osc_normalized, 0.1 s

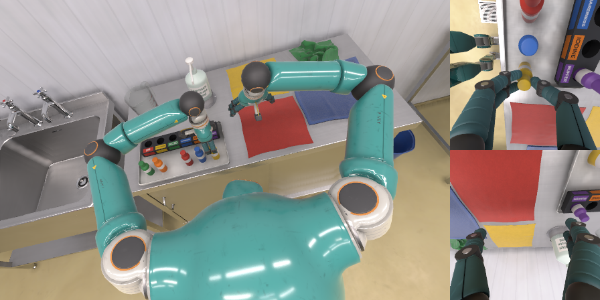R 460 -119 1079, 43 1 -90, 0 100 1, 126, tips 0 -75 146, 12 74 147, -12 74 147. L 399 60 988, 0 0 -100, 100 0 0, 14, tips 0 17 146, 12 -13 147, -12 -15 147. Base. Camera -56 -32 1665, 53 5 -85, -18 -97 -18

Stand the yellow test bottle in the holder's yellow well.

[0.000, 0.000, 0.000, 0.000, 0.000, 0.000, -1.00, 0.000, 0.000, 0.000, 0.000, 0.000, 0.000, 0.000, 0.000, 0.000, 0.000, 0.000, 0.000, 0.000, 0.000, 0.000, 1.00, 0.000, 0.000, 0.000, 0.000, 0.007, -0.005, 0.000, 0.000, 0.000, 0.000, 0.000, 0.000]
